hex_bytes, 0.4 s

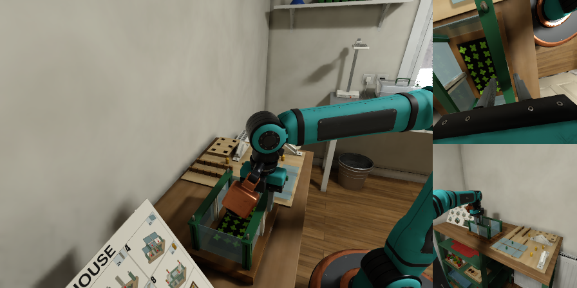R 107 475 520, 1 100 0, 90 -1 -43, 36. Camera 620, -2 47 88, 100 4 0

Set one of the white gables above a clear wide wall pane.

A1B7DA5E77FB80197AA52
